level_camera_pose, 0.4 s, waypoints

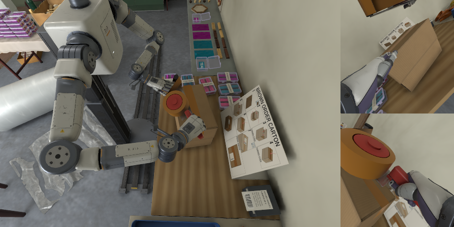R 90 640 378, 40 80 44, 57 -60 56, 0, tips 49 70 102, 16 34 80, 5 31 78, -8 25 75, -17 24 75. L -70 766 651, 35 93 -11, -88 37 29, 29, tips 56 -104 74, 27 -143 97, 4 -153 102, -18 -145 97, -40 -123 85. Base. Camera 1719, -4 82 56, 100 5 0
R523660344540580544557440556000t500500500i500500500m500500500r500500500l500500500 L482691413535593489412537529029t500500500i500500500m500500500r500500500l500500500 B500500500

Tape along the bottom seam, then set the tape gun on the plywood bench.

R519672330536580548586452517000t495516485i499500497m501499498r499500499l506500493 L482694413530595491410531530014t499500501i500504505m500517516r500502503
